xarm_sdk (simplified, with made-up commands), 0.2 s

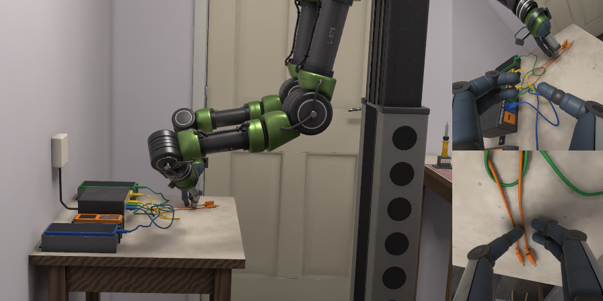R 415 -151 837, -1 1 -100, 37 -93 -2, 12, tips 0 -15 145, 12 13 146, -12 14 146. L 458 54 955, 16 -95 -28, -76 7 -65, 24, tips 0 21 129, 12 -20 131, -12 -20 131. Base. Camera 393 1846 1347, -4 -98 -17, -100 3 3
right.set_servo_cartesian([415.1, -151.1, 837.4, -179.1, 0.0, 22.0])
right.set_gripper_position(79)
right.move_thumb(0.0, -15.2, 145.3)
right.move_index(11.5, 13.4, 146.1)
right.move_middle(-11.5, 13.7, 146.3)
left.set_servo_cartesian([457.9, 54.4, 955.3, -112.9, -44.9, -154.1])
left.set_gripper_position(160)
left.move_thumb(0.0, 20.9, 129.4)
left.move_index(11.5, -20.0, 130.8)
left.move_middle(-11.5, -19.8, 130.7)
base.move(0.0, 0.0, 0.0)

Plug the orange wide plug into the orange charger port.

right.set_servo_cartesian([410.7, -154.6, 838.8, -179.2, 0.0, 22.0])
right.set_gripper_position(80)
right.move_thumb(0.0, -15.5, 145.4)
right.move_index(11.5, 13.8, 146.3)
right.move_middle(-11.5, 14.0, 146.4)
left.set_servo_cartesian([457.7, 54.3, 955.3, -112.9, -44.9, -154.1])
left.set_gripper_position(162)
left.move_thumb(0.0, 21.7, 129.2)
left.move_index(11.5, -20.7, 130.7)
left.move_middle(-11.5, -19.6, 131.0)
